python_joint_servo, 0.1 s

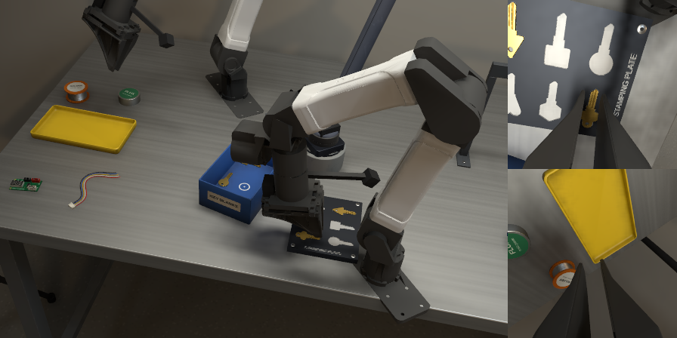R joints -8 -18 119 51 87 45, 339 -299 142, 48 -1 -88, 70 61 37, 16. L joints 50 -12 137 63 87 12, 126 195 35, -13 7 -99, 61 79 -2, 15. Camera 589 763 796, -37 -66 -66, -89 45 5
right.servo_j([-0.144, -0.323, 2.077, 0.893, 1.513, 0.786])
right.gripper.move(0.016)
left.servo_j([0.867, -0.212, 2.399, 1.092, 1.521, 0.201])
left.gripper.move(0.015)

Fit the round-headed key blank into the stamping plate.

left.servo_j([0.867, -0.218, 2.378, 1.120, 1.523, 0.206])
